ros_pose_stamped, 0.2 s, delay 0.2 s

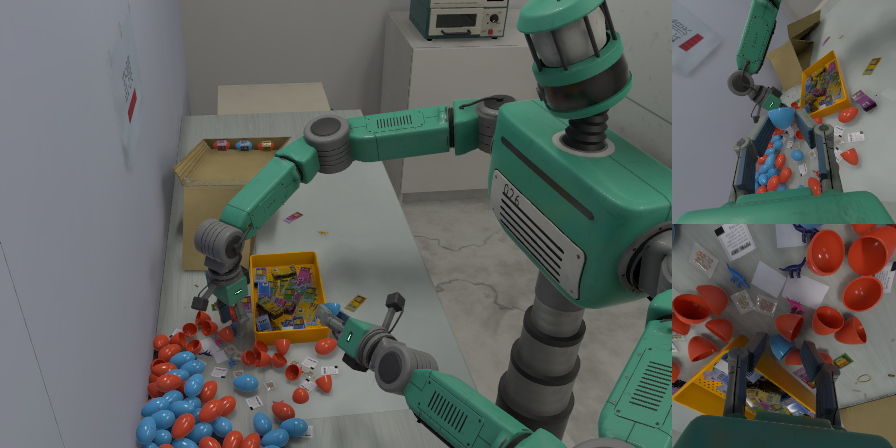R 625 -234 34, -7 -1 -100, 46 -89 -2, 43. L 482 -10 210, 26 -94 -21, -82 -10 -57, 28. Base. Camera 758 840 995, -26 -79 -55, -95 30 2
right_pose: {position: {x: 0.6250, y: -0.2341, z: 0.0339}, orientation: {x: -0.971, y: -0.236, z: 0.034, w: 0.001}}
right_gripper: {position: 0.0431}
left_pose: {position: {x: 0.4818, y: -0.0104, z: 0.2101}, orientation: {x: 0.446, y: -0.639, z: 0.591, w: 0.212}}
left_gripper: {position: 0.0284}
base: {forward: 0.0000, left: 0.0000, turn_left: 0.000}

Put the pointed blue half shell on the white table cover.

right_pose: {position: {x: 0.6244, y: -0.2344, z: 0.0212}, orientation: {x: -0.971, y: -0.236, z: 0.034, w: 0.001}}
left_pose: {position: {x: 0.4818, y: -0.0104, z: 0.2101}, orientation: {x: 0.445, y: -0.638, z: 0.591, w: 0.211}}
left_gripper: {position: 0.0236}
base: {forward: 0.0001, left: -0.0001, turn_left: 0.000}
